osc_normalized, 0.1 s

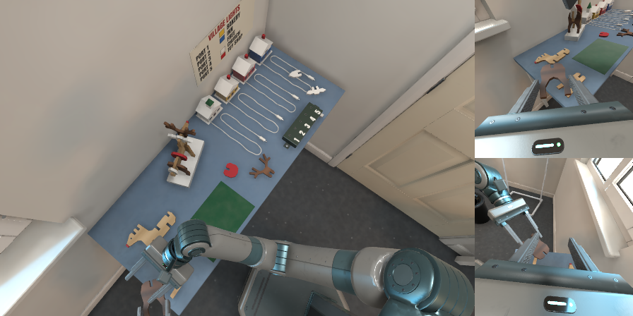R 606 33 259, 38 69 -62, 92 -34 19, 77. L 573 109 106, 51 -68 -52, -79 -61 1, 77. Base. Camera 408 -164 1119, 11 -28 -95, -92 -40 1

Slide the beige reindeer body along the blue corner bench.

[0.043, -0.089, -0.100, -0.066, 0.053, 0.009, -0.11, 0.000, 0.000, 0.000, 0.000, 0.000, 0.000, -0.05, 0.000, 0.000, 0.000]
